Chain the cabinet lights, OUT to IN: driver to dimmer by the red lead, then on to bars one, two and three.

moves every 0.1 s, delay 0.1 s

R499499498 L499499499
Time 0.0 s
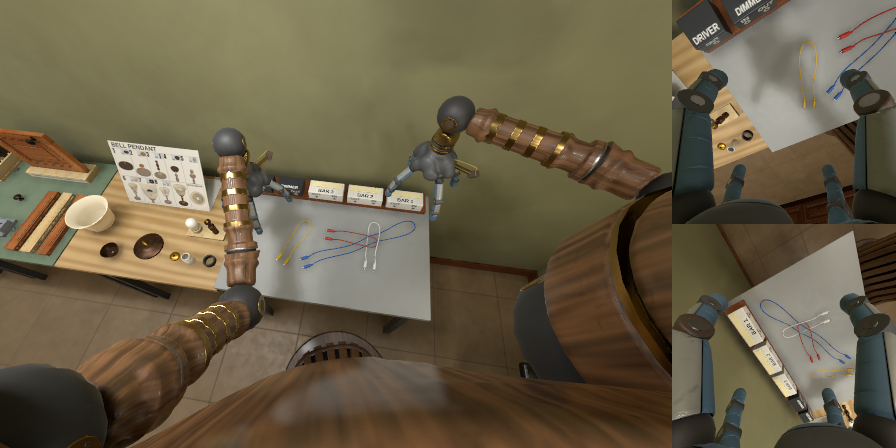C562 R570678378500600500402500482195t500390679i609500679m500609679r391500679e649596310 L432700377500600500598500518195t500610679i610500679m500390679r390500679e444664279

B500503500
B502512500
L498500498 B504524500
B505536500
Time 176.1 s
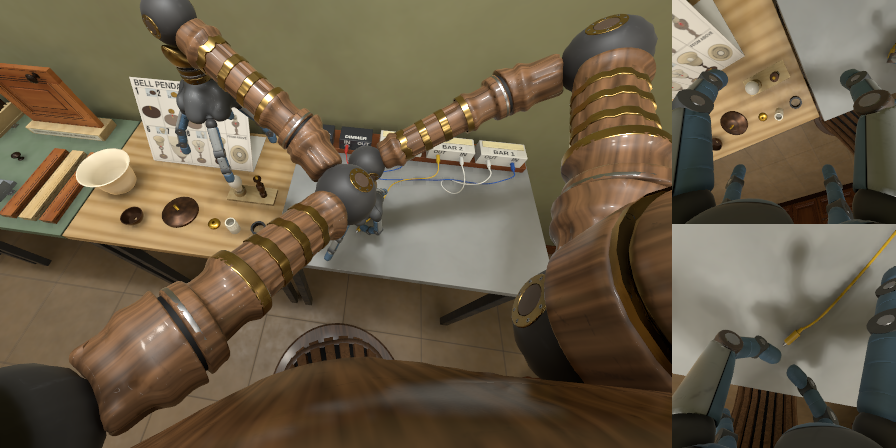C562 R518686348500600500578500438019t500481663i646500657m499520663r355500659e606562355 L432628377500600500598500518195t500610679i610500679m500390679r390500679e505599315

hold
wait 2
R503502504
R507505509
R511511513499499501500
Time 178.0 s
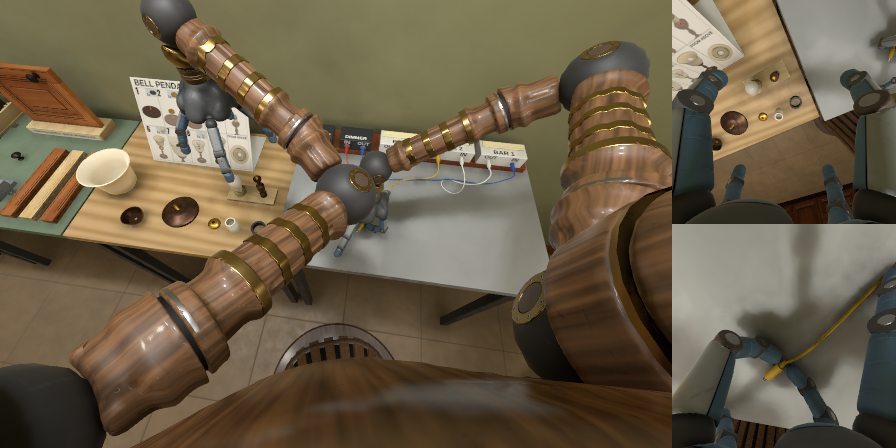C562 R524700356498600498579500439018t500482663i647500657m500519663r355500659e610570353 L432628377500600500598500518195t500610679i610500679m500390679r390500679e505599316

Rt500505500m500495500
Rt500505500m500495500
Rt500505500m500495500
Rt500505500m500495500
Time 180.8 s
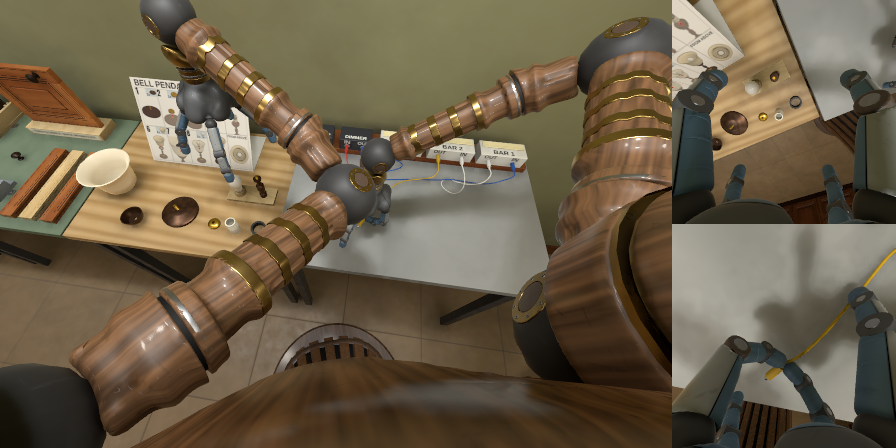C562 R524690356498600498579500439001t500491663i619500676m500511663r384500677e612562352 L432628377500600500598500518195t500610679i610500679m500390679r390500679e505599315

R500498499
R501493500500504500500t500504497m500493495
R503487504499510500500m500494496
R509482513499520501500i501500499r499500500
R517479522499531502500t500503498i503500499r497500499
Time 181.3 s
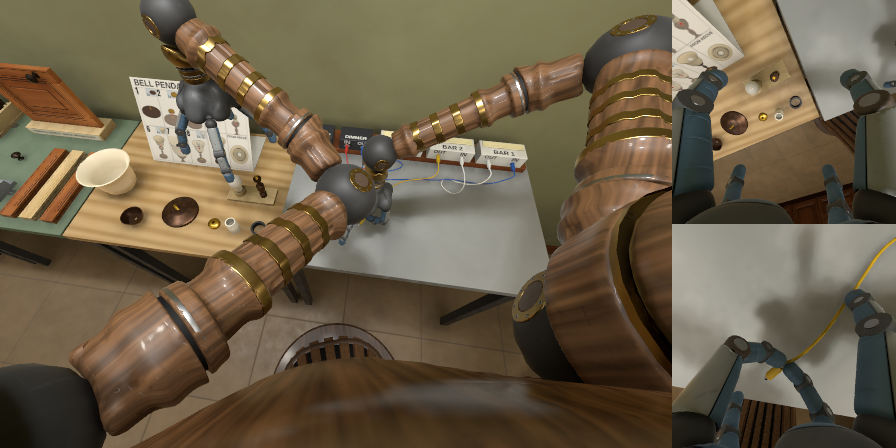C562 R524688357497600497576500435001t500491663i615500677m500511663r384500677e613560351 L432628377500600500598500518195t500610679i610500679m500390679r390500679e505599315

R522481529499539502500i505500498m500495497r496500498e527496482
R524486532499544503500i505500498r495500498e525499482
R524490532499546503500i504500498r495500498e524504482
R523492531500546503500i504500498r496500498e522505483
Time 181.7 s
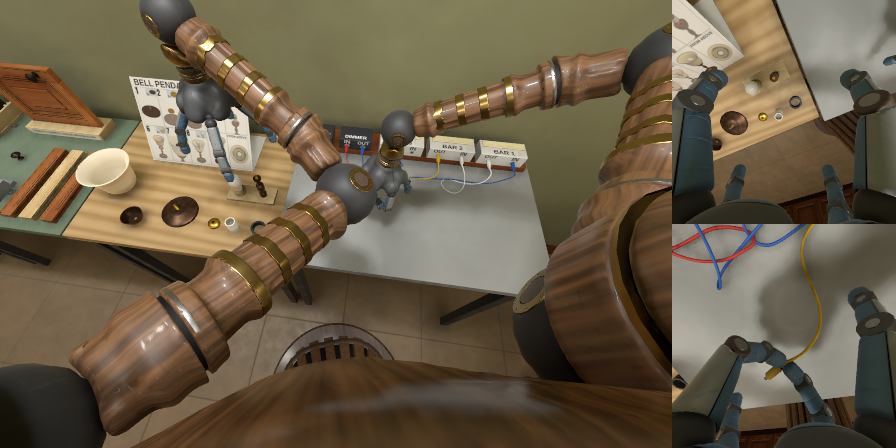C562 R533680369492600498528500404001t500491663i619500675m500511663r381500675e625557344 L432628377500600500598500518195t500610679i610500679m500390679r390500679e505599316

R522495529501546503500i504500498r497500499e518508485
R522496529502546503500r498500499e516510486
R522498528502546503500i502500499r498500499e515512488
R523498529502546503500i502500499e510509491
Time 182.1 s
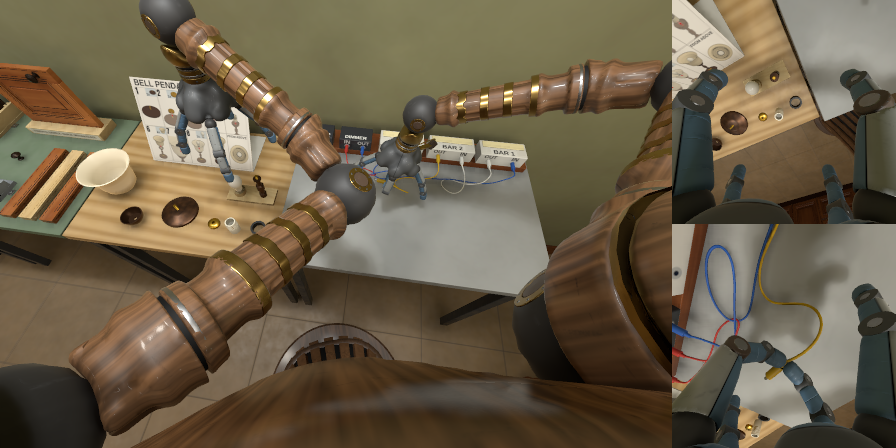C562 R543677383489599505459500409001t500490663i624500673m500511663r376500673e634560336 L432628377500600500598500518195t500610679i610500679m500390679r390500679e505599316

R523500530503546502500
R523500530504546501500
R525500530504544501500
R526501530504540500500e499514500
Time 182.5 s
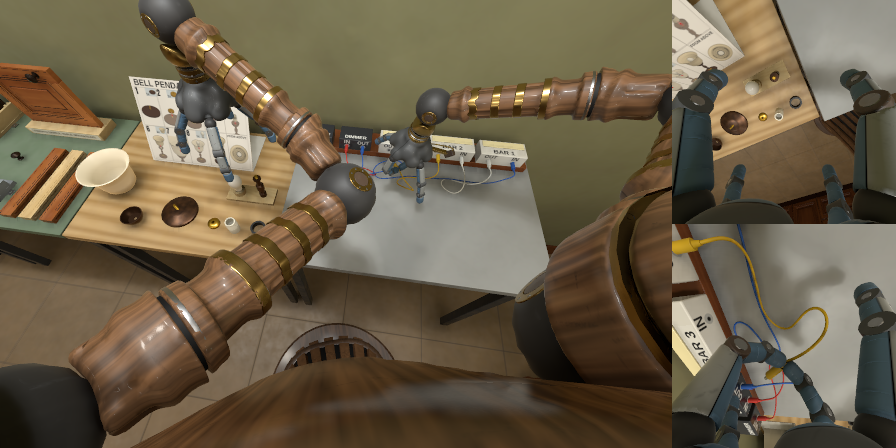C562 R554677397492598516409500458001t500490663i625500673m500511663r375500673e638565332 L432628377500600500598500518195t500610679i610500679m500390679r390500679e505599316

R524504528503534500500e495512504
R520508524503528500500r499500499e493512506
R514513517502516499500
R508515510501506499500
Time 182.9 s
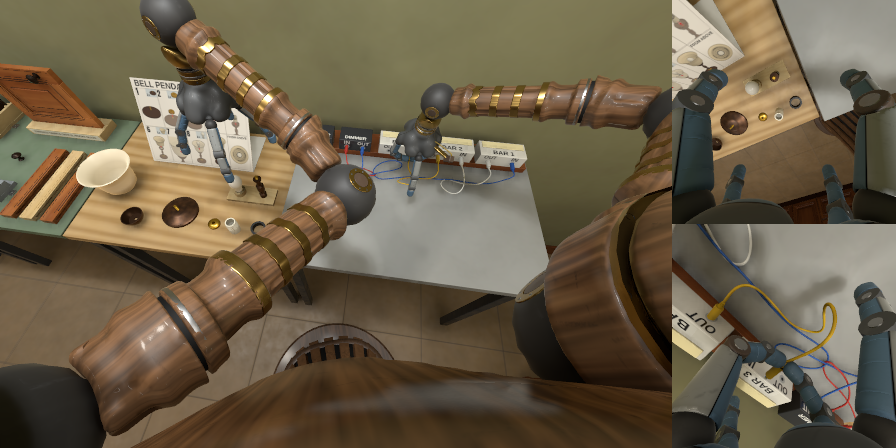C562 R565680410501598521400499510001t500490663i625500672m501511663r375500672e637570333 L432628377500600500598500518195t500610679i610500679m500390679r390500679e505599316

R503512504
R500507500
R499503498
hold
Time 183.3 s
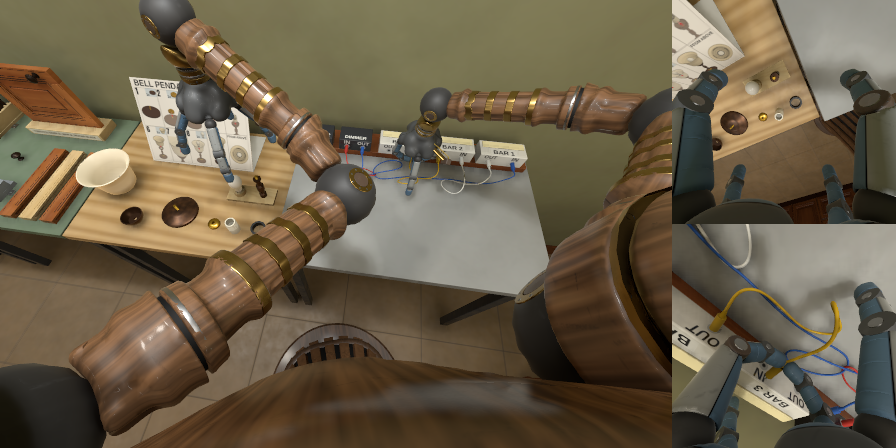C562 R568685413503598521401500515001t500490663i625500672m501511663r374500672e636574333 L432628377500600500598500518195t500610679i610500679m500390679r390500679e505599315

hold
hold
hold
R499501500500504500500i502500499m499496497r499500500
R499504500499507500500t500503498i503500498r498500499
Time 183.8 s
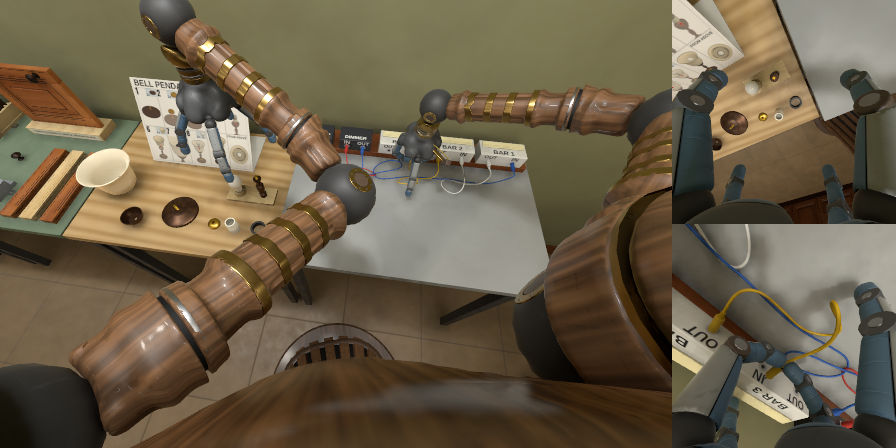C562 R568686413503598522401500515001t500490663i625500672m501511663r374500672e636574333 L432628377500600500598500518195t500610679i610500679m500390679r390500679e505599315

R500506500497505500500i504500498r497500499
R503506500495502501500i504500498m500496498r498500499
R503505499494501502500t500502498i503500498r499500499
R502504498494500502500i502500498
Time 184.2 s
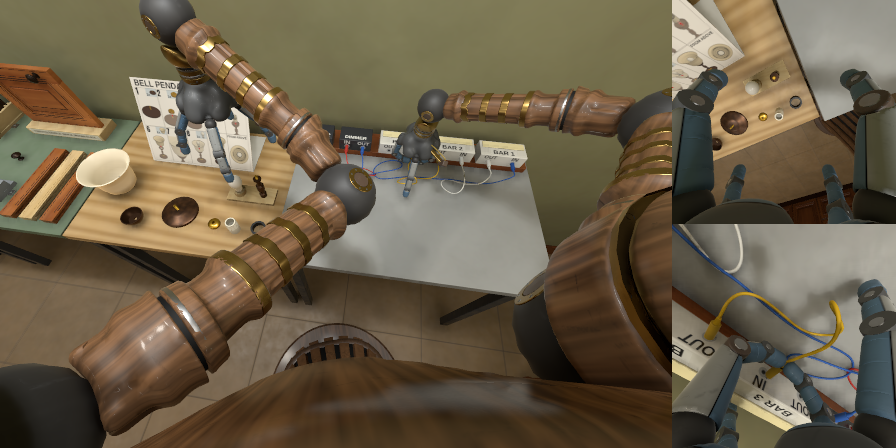C562 R568688414505598519402500521001t500490663i629500671m500511663r369500669e634577335 L432628377500600500598500518195t500610679i610500679m500390679r390500679e505599316

R501502498495500501500i502500498r501499501
R500501498496500500500
hold
Ri502500499r504500503
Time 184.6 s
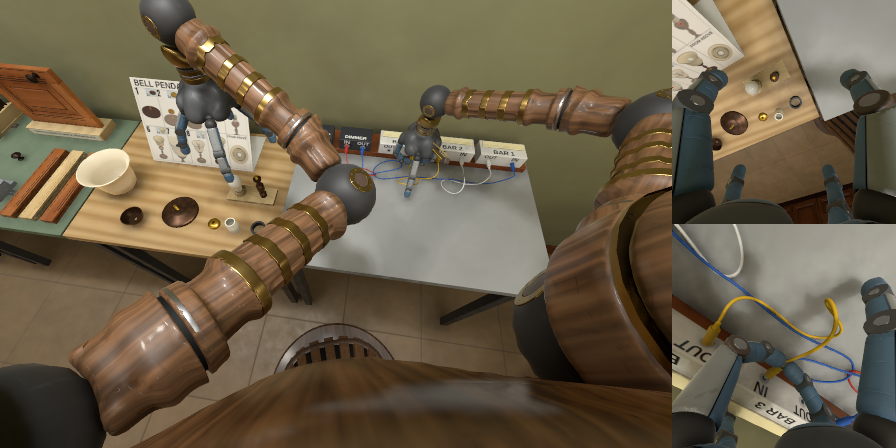C562 R569690414502599512402500522001t500490663i631500669m500511663r363501665e633578336 L432628377500600500598500518195t500610679i610500679m500390679r390500679e505599315

Rr503500502
hold
Rr504500503
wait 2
R498500499
R498500500
R498500501
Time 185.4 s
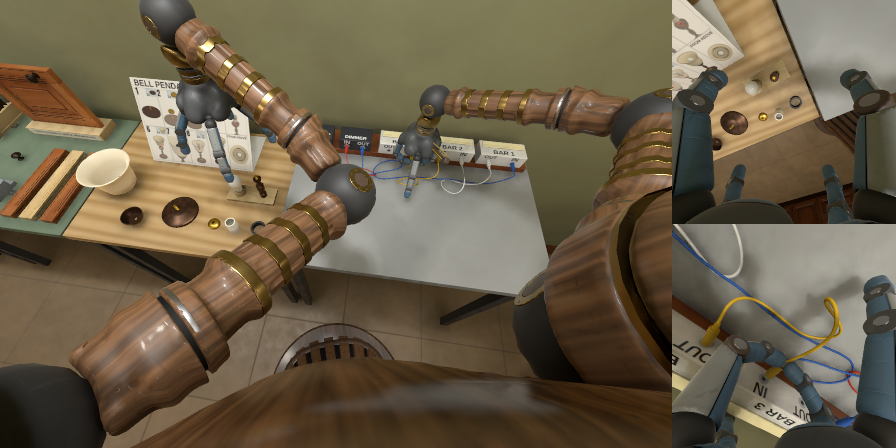C562 R569690414503599511402500522001t500490663i634500667m500511663r361500664e633578336 L432628377500600500598500518195t500610679i610500679m500390679r390500679e505599316

hold
R499500500
R500499501
R500499502
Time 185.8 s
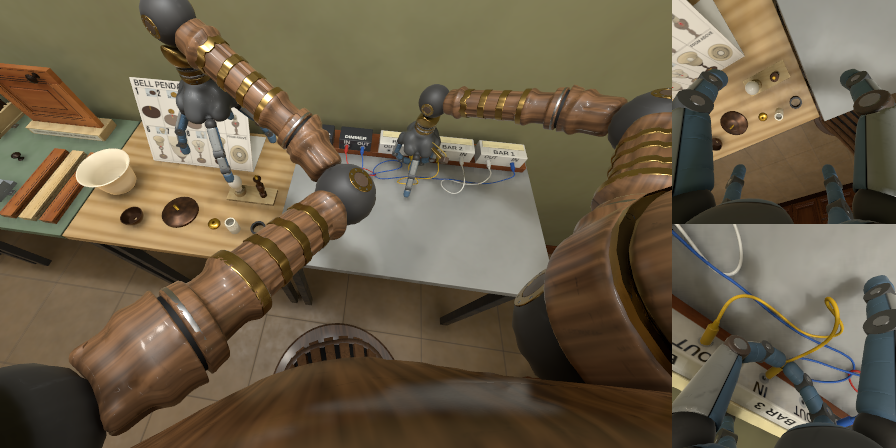C562 R569690414503599511402500522001t500490663i634500667m500511663r362500664e632578336 L432628377500600500598500518195t500610679i610500679m500390679r390500679e505599316

R499499502e495501504
R499499502e495501504
R500499502e496502503
R500499502e497503502
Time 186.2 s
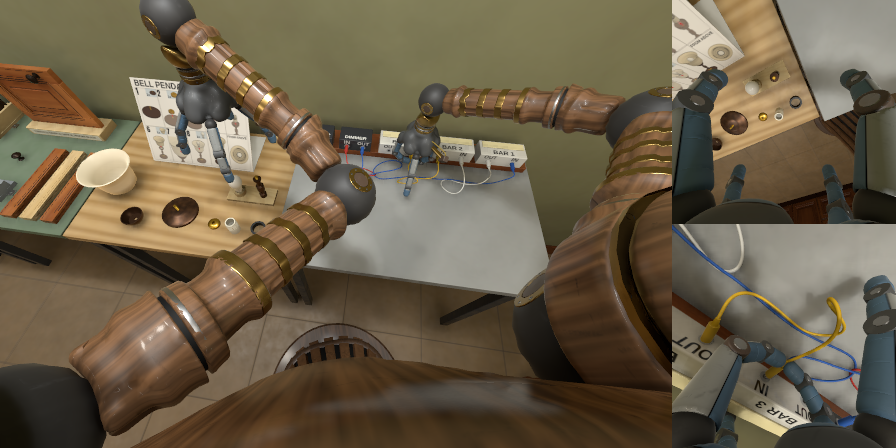C562 R569690415503599510402500522001t500490663i634500667m501511663r364500665e631578337 L432628377500600500598500518195t500610679i610500679m500390679r390500679e505599315

Re497502502
hold
hold
hold
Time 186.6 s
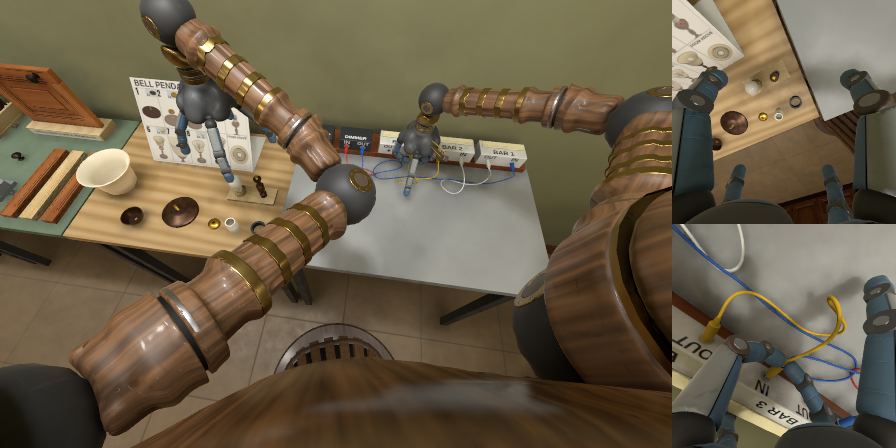C562 R569690416502599510402500522001t500490663i634500667m502511663r364500666e631578337 L432628377500600500598500518195t500610679i610500679m500390679r390500679e505599316

R501498503502498500500t500504497i498500501m498494496r503500502
R501498504503496500500t500505496i494500504m498493495r506500504
R501498504504495499500i492500505r508500505
R501498505504495499500i492500505r508500505
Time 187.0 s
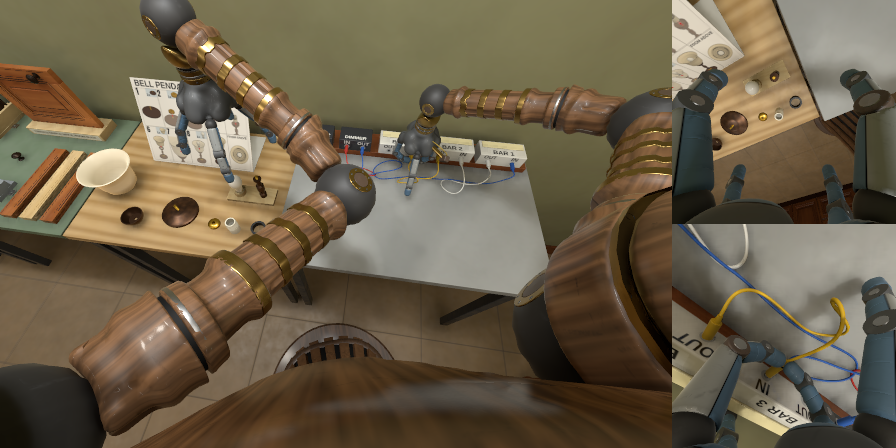C562 R569690416502599513402500518001t500490663i631500669m502511663r367500668e632578337 L432628377500600500598500518195t500610679i610500679m500390679r390500679e505599316

R501498506i492500505r508500505
R501497507502498500500i493500504r508500505
R500497508i494500503r508500504
R500497508
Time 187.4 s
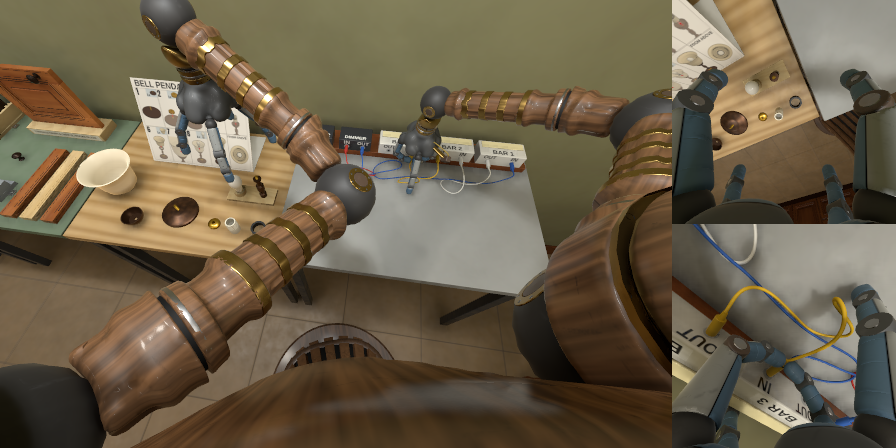C562 R570690418502599516401500514001t500490663i622500675m503510663r374500672e633578336 L432628378500600500598500518195t500610679i610500679m500390679r390500679e504599316

R499499506
R499500505i497500501r506500503
R499500504
hold
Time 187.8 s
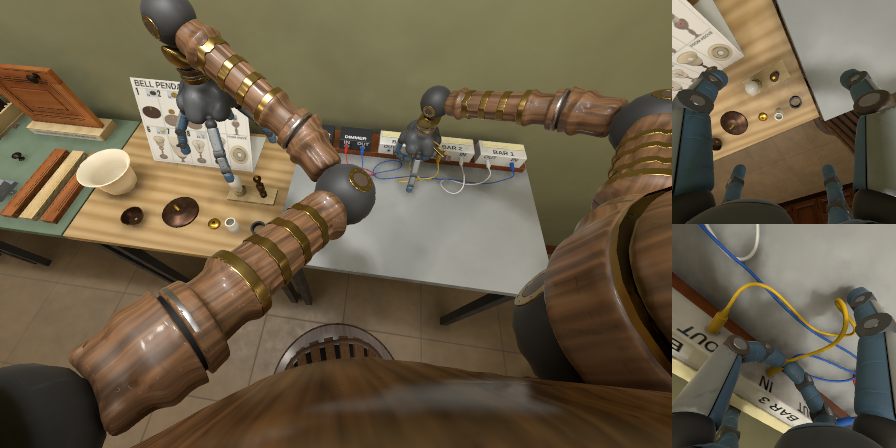C562 R570690419502599516401500514001t500489663i617500676m503510663r379500675e632578336 L432628378500600500598500518195t500610679i610500679m500390679r390500679e504599316

R499500501
R498499498
R498498496e499496502
R498498495e499496502
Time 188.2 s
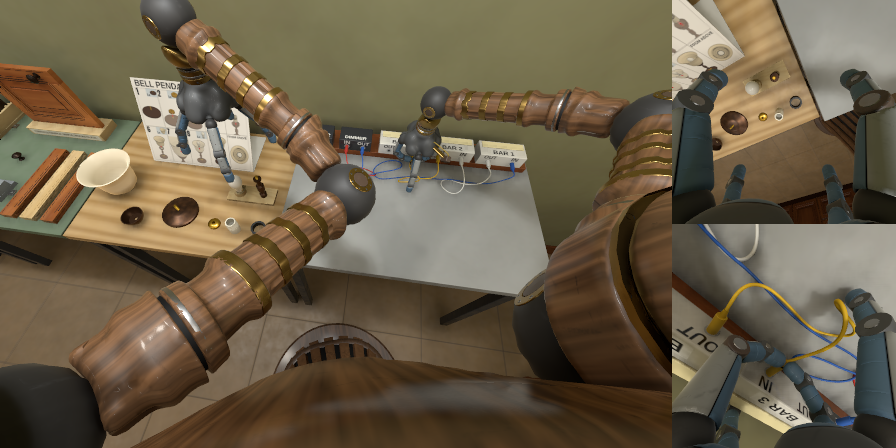C562 R570690418502599517401500514001t500489663i616500677m502510663r379500675e633578336 L432629378500600500598500518195t500610679i610500679m500390679r390500679e504599316

R497498495e498500502
Re498503501
hold
R498499496
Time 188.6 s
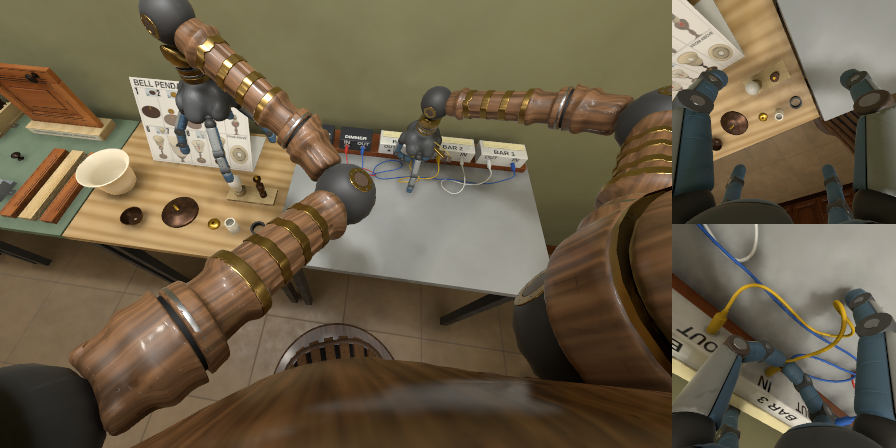C562 R569690417502599517401500514001t500489664i616500677m500510663r378500674e633577335 L432628377500600500598500518195t500610679i610500679m500390679r390500679e504599315

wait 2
Rt500505497r505500503
Rt500501498i507500496m500498497r499500499
Rt500495499i517500491m500504499r489500493
Rt500491500i523500487m500508500r488500492
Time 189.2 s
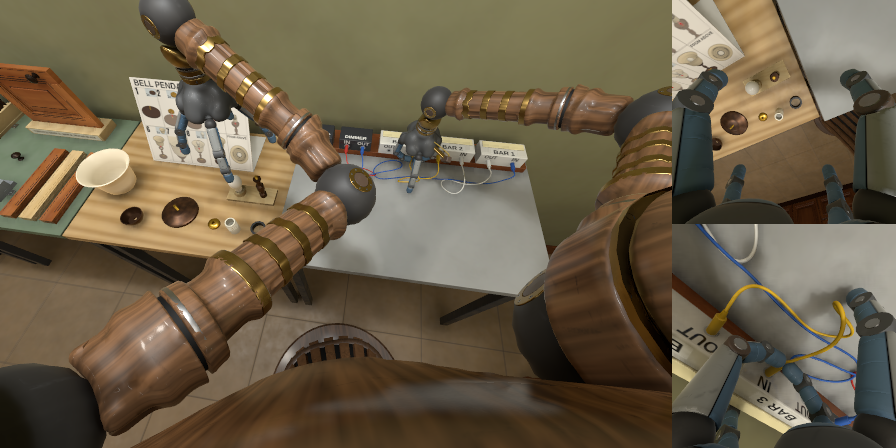C562 R569690417502599517401500514001t500490663i619500675m499511663r376500673e633577335 L432628377500600500598500518195t500610679i610500679m500390679r390500679e505599315

Rt500491500i520500487m501509500r479500485
Ri515500489m501507501
Rt500498500i509500492m500503501r490500493
Rr496500497
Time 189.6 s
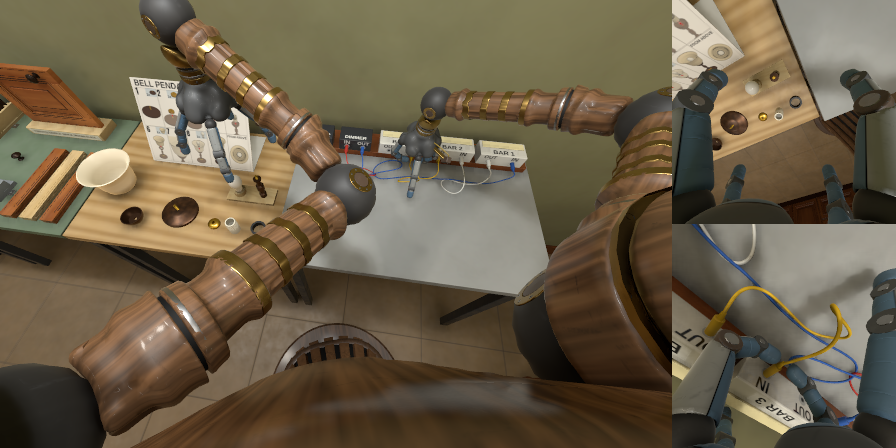C562 R569690416502599516401500514019t500481663i642500661m500519662r356500659e633577335 L432628377500600500598500518195t500610679i610500679m500390679r390500679e505599316

hold
hold
R499498499
R499497499
R499494498
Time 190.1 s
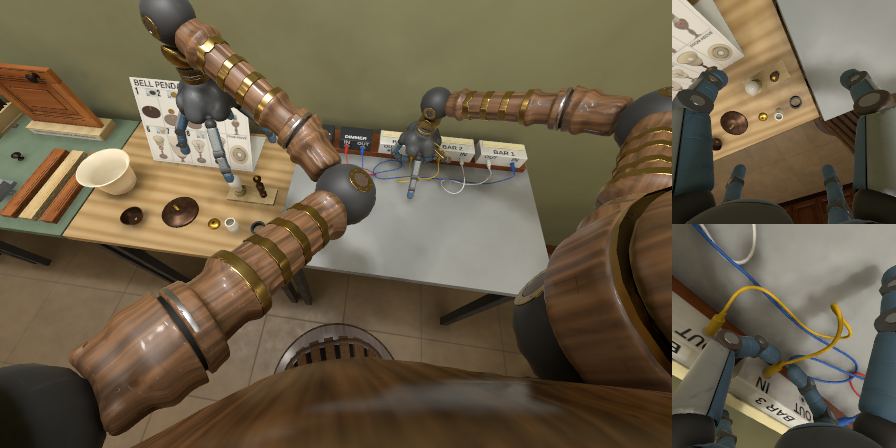C562 R569690416502599516401500514019t500480663i646500657m500520663r354500657e633577335 L432628377500600500598500518195t500610679i610500679m500390679r390500679e505599315

R499488497
R499481496
R499475494
R499472491t500497500m500503500
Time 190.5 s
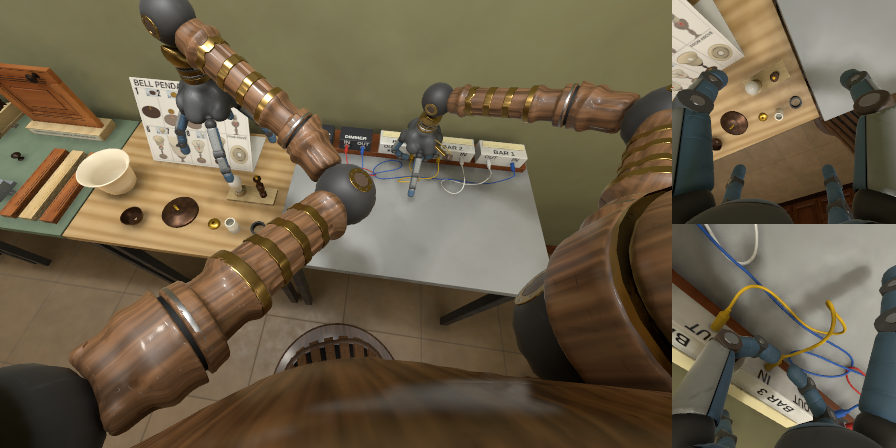C562 R569685416502599517401500514019t500480663i646500657m500520663r354500657e634574335 L432628377500600500598500518195t500610679i610500679m500390679r390500679e505599315

R497469487498500500500t500495500m500505500e504482498
R497466481497500500500e505477497
R495466472496500500500
R494468463495500501500
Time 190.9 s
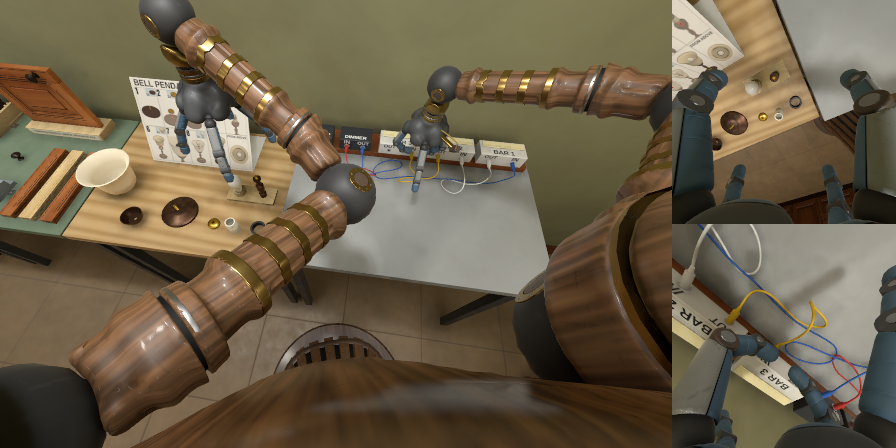C562 R568671410502599515401500514027t500476663i646500657m500523663r354500657e638564332 L432627377500600500598500518195t500610679i610500679m500390679r390500679e504599316

R493471457494500501500
R493476453494500501500e511484487
R492482452494500501500e510486488
R492485454495500501500e508489489
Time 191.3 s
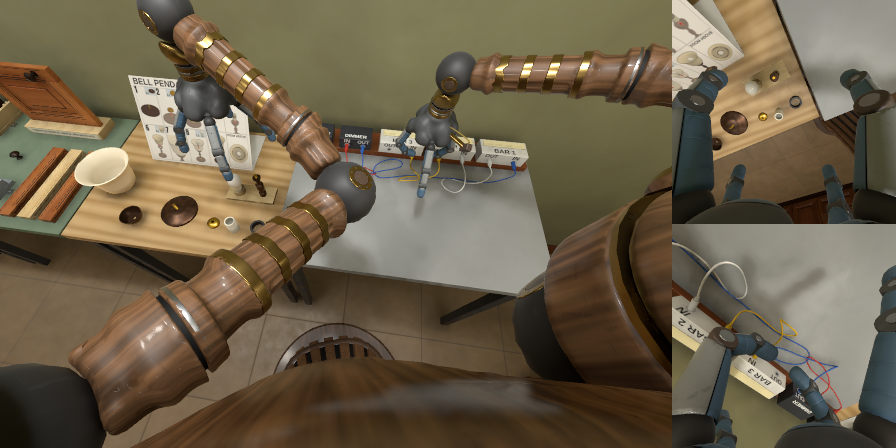C562 R566659393501600508401500514029t500475663i646500657m500525663r354500657e643556326 L432627377500600500598500518195t500610679i610500679m500390679r390500679e504598316

R493490459495500500500
R494492467496500500500
R496494477497500501500
R497497485497500501500
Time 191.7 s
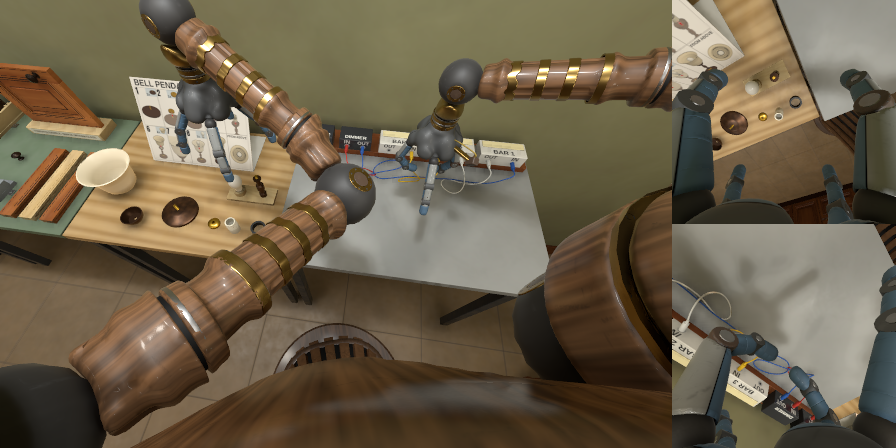C562 R563655376501600503401500514029t500475663i646500657m500525663r354500657e647552321 L432628378500600500598500518195t500610679i610500679m500390679r390500679e504599316

hold
R499499498
hold
hold
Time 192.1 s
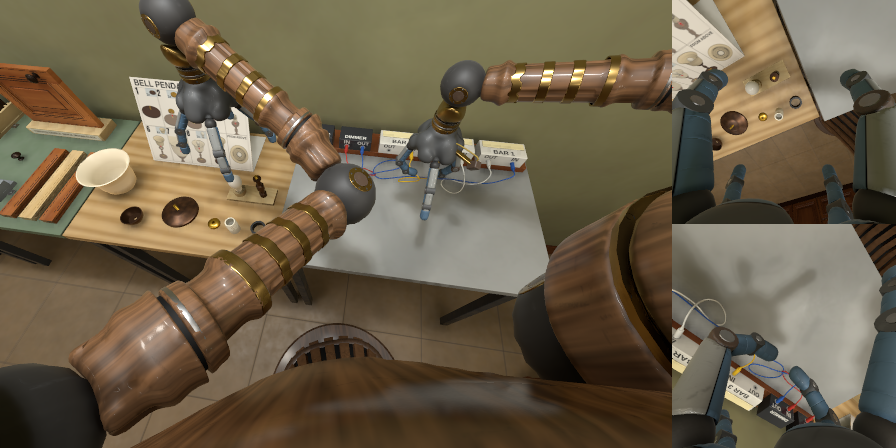C562 R563655372500600500401500514029t500475663i646500657m500525663r354500657e648553320 L432628378500600500598500518195t500610679i610500679m500390679r390500679e504599316

hold
hold
hold
hold
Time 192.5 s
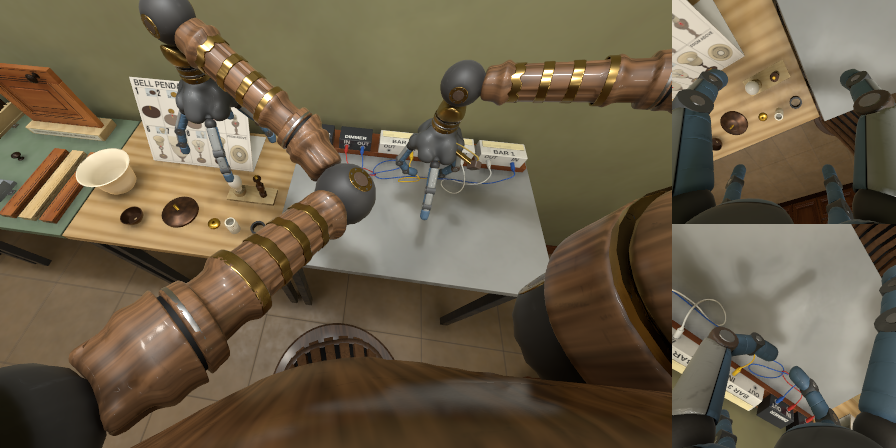C562 R563654372500600500401500514029t500475663i646500657m500525663r354500657e648553320 L432628377500600500598500518195t500610679i610500679m500390679r390500679e504599316

hold
hold
hold
hold
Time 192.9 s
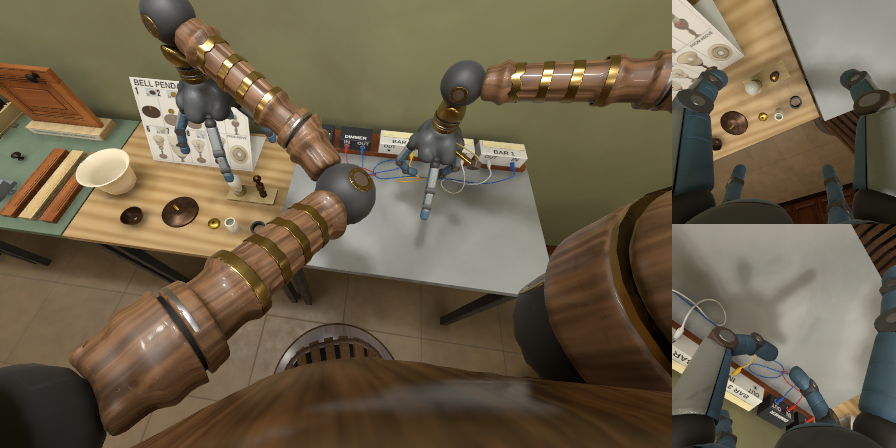C562 R563655372500600500401500514029t500475663i646500657m500525663r354500657e648553320 L432628377500600500598500518195t500610679i610500679m500390679r390500679e504599316

done
